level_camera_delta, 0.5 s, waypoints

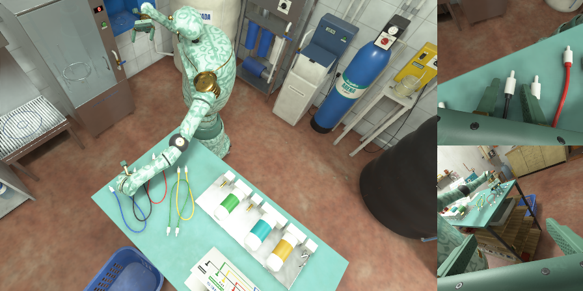R -374 945 1294, -5 31 -95, -95 29 14, 110. L -327 1170 523, -13 76 64, 98 1 18, 33. Base. Camera 1186, 8 85 52, 100 -9 0

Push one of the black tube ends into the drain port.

R500500500500500500500 L500500500500500500467 B500500500
